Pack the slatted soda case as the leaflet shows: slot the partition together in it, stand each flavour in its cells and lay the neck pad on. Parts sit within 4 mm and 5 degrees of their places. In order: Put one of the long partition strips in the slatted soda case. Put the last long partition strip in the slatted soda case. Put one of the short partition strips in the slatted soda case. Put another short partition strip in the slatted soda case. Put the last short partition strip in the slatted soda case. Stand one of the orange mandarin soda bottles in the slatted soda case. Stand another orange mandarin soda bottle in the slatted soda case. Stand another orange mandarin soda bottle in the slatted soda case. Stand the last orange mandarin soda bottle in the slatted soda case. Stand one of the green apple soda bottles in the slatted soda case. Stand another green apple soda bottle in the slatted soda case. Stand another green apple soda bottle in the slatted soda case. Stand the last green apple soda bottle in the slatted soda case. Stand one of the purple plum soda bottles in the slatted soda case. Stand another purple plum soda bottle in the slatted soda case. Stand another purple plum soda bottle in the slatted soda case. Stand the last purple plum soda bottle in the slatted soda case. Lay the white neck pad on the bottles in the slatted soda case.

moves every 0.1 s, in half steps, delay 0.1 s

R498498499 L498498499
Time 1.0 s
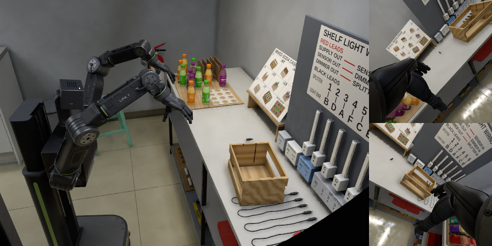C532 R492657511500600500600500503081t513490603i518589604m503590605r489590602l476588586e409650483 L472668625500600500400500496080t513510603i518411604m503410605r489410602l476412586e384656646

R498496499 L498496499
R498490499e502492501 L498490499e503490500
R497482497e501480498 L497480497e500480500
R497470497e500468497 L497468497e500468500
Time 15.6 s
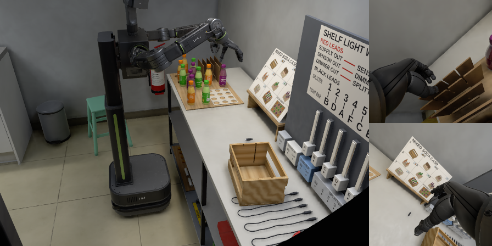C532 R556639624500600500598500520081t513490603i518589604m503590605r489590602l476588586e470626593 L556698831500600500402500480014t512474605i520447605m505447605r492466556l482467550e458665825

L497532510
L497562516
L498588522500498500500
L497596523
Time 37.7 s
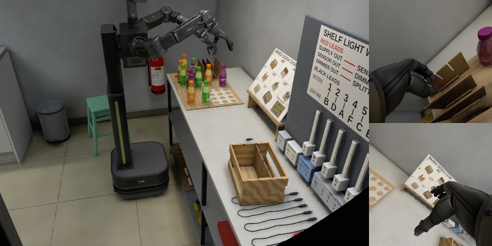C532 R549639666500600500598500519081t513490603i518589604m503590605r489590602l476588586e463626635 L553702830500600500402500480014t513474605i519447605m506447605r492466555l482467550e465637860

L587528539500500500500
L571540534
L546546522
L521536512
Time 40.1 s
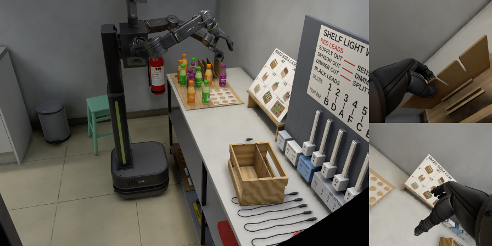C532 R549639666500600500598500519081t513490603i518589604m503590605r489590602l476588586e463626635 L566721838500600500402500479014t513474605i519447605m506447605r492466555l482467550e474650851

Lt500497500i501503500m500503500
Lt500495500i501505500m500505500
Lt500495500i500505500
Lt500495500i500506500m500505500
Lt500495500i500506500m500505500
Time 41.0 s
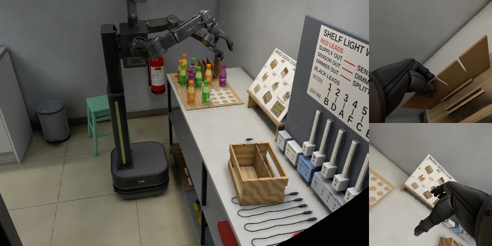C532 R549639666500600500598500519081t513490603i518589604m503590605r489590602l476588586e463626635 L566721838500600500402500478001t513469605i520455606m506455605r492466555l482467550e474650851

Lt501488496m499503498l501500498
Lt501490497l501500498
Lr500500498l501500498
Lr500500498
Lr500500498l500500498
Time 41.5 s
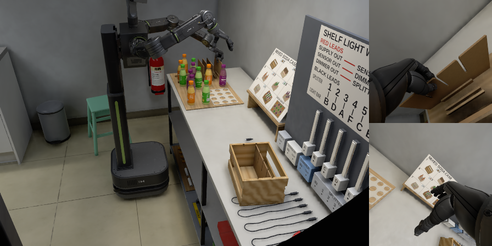C532 R549639666500600500598500519081t513490603i518589604m503590605r489590602l476588586e463626635 L566721838500600500402500479000t513467604i520455605m505455605r492467551l482467546e474650851

hold
Lr500500498l500500498
L497496500
L497484500
L497464500r500499498l500499498
L497434503
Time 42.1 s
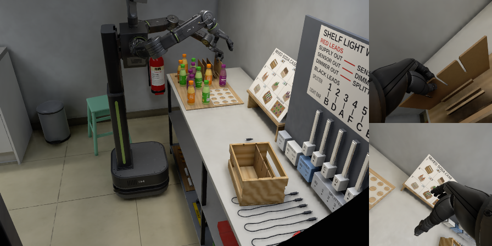C532 R549639666500600500598500519081t513490603i518589604m503590605r489590602l476588586e463626635 L566719838500600500402500479000t513467604i520455605m505455605r492467549l482467545e474649852

L497406503
L497384500
L497370497e489440504
L494366488500496500500r500499499l500499500e493436497
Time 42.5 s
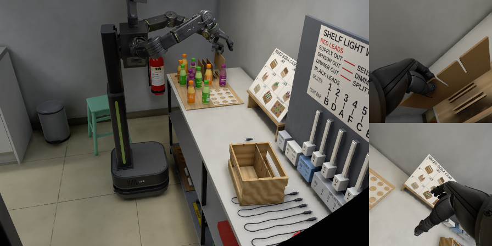C532 R549639666500600500598500519081t513490603i518589604m503590605r489590602l476588586e463626635 L566701838500600500402500479000t512467604i520455605m505454605r492466548l482466543e471641854

L492370475499492502500e494434488
L487384449499484502500e500438477
L482402424499478502500e510442465
L476430402500472500500r499499500e518446453
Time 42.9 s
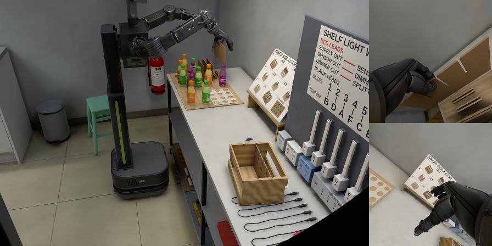C532 R549639666500600500598500519081t513490603i518589604m503590605r489590602l476588586e463626635 L564681831500600500404500471000t512467604i520455605m505454605r492465547l482465543e471629851

L476454393500468500500
L480476404500470500500
L485490426500476500500
L488498457
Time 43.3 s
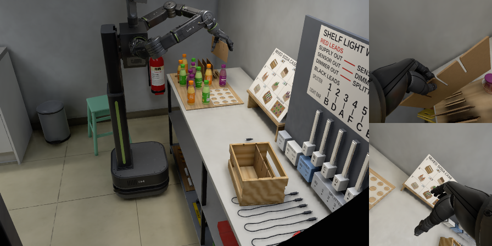C532 R549639666500600500598500519081t513490603i518589604m503590605r489590602l476588586e463626635 L561675814500600500411500455000t512467604i520455605m505454605r491464547l482465543e474623843

hold
hold
hold
hold
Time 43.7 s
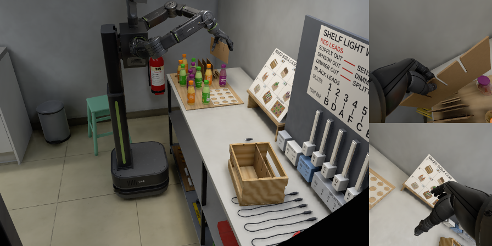C532 R549639666500600500598500519081t513490603i518589604m503590605r489590602l476588586e463626636 L560675812500600500412500453000t512467604i520455605m505454605r491464547l482465543e475623842

hold
B500498499
B500494498
B500489497
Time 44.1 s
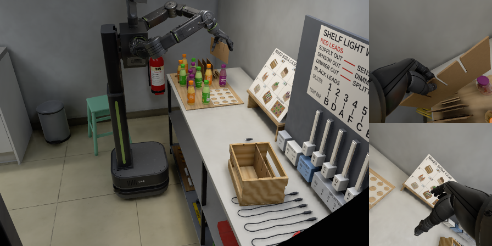C532 R549639665500600500598500518081t513490603i518589604m503590605r489590602l476588586e463626634 L561675811500600500412500453000t512467604i520455605m505454605r491464547l482465543e475623840

B500484496
B499480495
B499476494
B499471492
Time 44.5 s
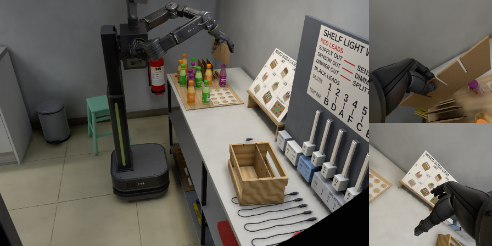C532 R549639655500600500599500517081t513490603i518589604m503590605r489590602l476588586e463626626 L563675800500600500411500454000t512467604i520455605m505454605r491464547l482465543e478623832

B499467491
B499463490
B499460489
B499456487
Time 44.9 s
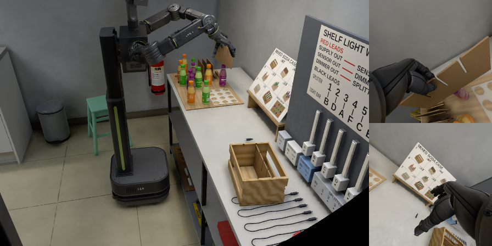C532 R549639636500600500599500514081t513490603i518589604m503590605r489590602l476588586e462626609 L567675781500600500410500457000t512467604i520455605m505454605r491464547l482465543e483623815

B499452487
B498449486
B498446485
B498443484
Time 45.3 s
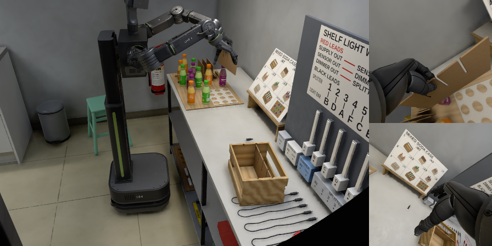C532 R548639609500600500599500510081t513490603i518589604m503590605r489590602l476588586e459626586 L571675754500600500408500461000t512467604i520455605m505454605r491464547l482465543e488623791

B498440484
B498438483
B498436482
L497498500 B498435482
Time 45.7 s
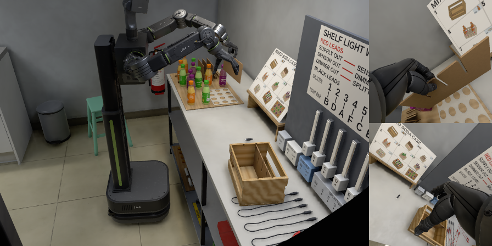C532 R544639577500600500600500505081t513490603i518589604m503590605r489590602l476588586e455626558 L575675720500600500406500465000t512467604i520455605m505454605r491464547l482465543e494623761

B497433482
B497432481
B497431481
Lt500490497i499506498m500503499 B498430481
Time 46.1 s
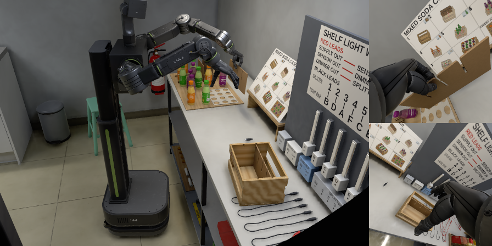C532 R539639541500600500600500500081t513490603i518589604m503590605r489590602l476588586e448626528 L577675682500600500404500470000t512467604i520455605m505454605r491464547l482465543e499623728

B498430481
B498430481
B497431481
B497431481
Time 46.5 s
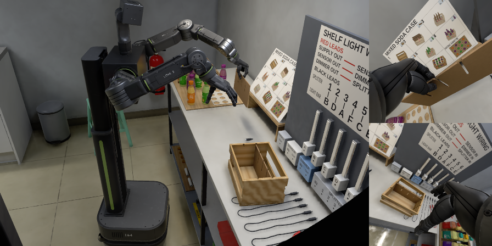C532 R532639505500600500600500494081t513490603i518589604m503590605r489590602l476588586e440626497 L578675644500600500403500476000t512467604i520456605m505454605r491464547l482465543e502623694

B497432481
B498433482
B498435482
B498437482
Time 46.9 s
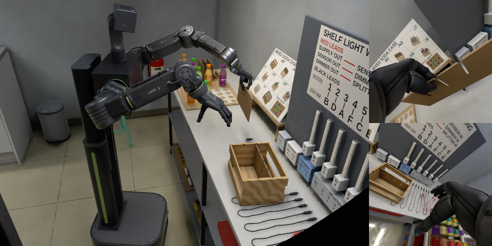C532 R522639471500600500599500489081t513490603i518589604m503590605r489590602l476588586e431626467 L576675607500600500402500481000t512467604i520456605m505454605r491464547l482465543e503623661

B498440483
Lt502490496 B498442484
B498444485
B498447486
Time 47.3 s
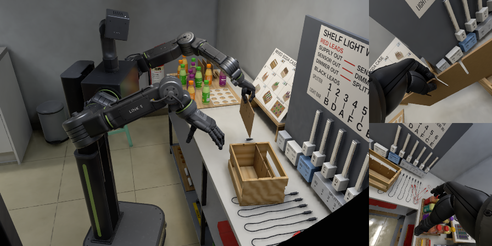C532 R512639441500600500599500484081t513490603i518589604m503590605r489590602l476588586e421626442 L572675575500600500401500486000t512467604i520456605m505454605r491464547l482465543e502623632

B498450486
B498453487
B499457488
B499461489
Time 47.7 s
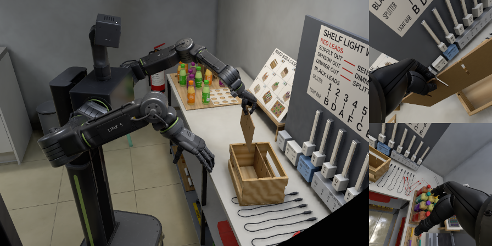C532 R503639417500600500598500480081t513490603i518589604m503590605r489590602l476588586e412626422 L569675548500600500401500490000t512467604i520456605m505454605r491464547l482465543e500623609

B499465490
B499469492
B500473493
B500477494
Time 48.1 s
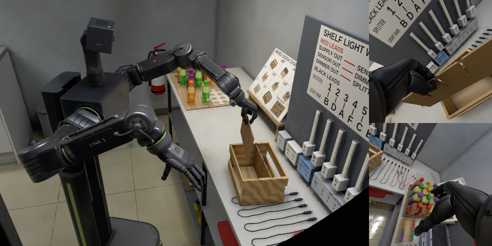C532 R497639402500600500598500478081t513490603i518589604m503590605r489590602l476588586e406626409 L566675531500600500400500492000t512467604i520456605m505454605r491464547l482465543e499623593

B499482495
B499487496
B500491497
hold
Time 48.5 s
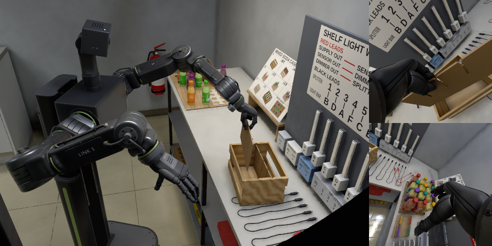C532 R494639395500600500597500477081t513490603i518589604m503590605r489590602l476588586e403626403 L564675523500600500400500493000t512467604i520456605m505454605r491464547l482465543e498623586

hold
hold
hold
hold
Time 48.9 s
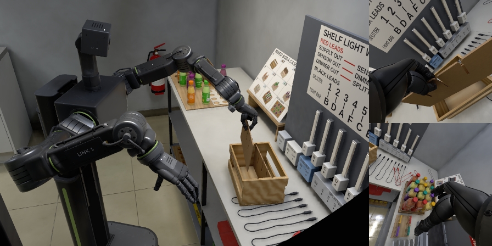C532 R494639395500600500597500477081t513490603i518589604m503590605r489590602l476588586e403626403 L564675523500600500400500493000t512467604i520456605m505454605r491464547l482465543e498623586

Lt503491497m500504498
hold
hold
hold
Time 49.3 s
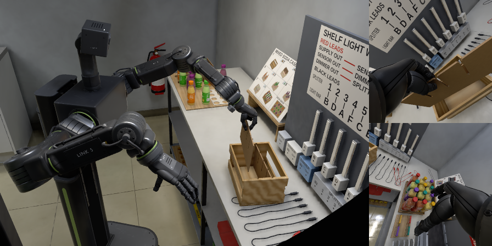C532 R494639394500600500597500476081t513490603i518589604m503590605r489590602l476588586e403626403 L564675523500600500400500493000t513467604i520456605m506454605r491464547l482465543e498623585

L505508507501496498500
L512518507504492495500
L522530510506486492500
L528538513509484489500
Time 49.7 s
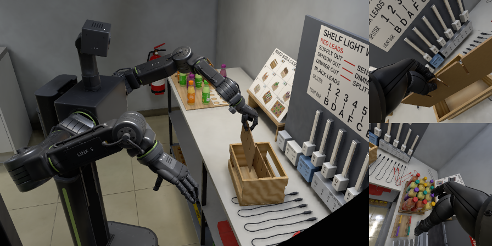C532 R494639395500600500597500477081t513490603i518589604m503590605r489590602l476588586e403626403 L566678524502600502401502489000t513467604i520456605m506454605r491464547l482465543e499624584

L527534511508484491500
L520526511506488492500
L511514509
L503506505
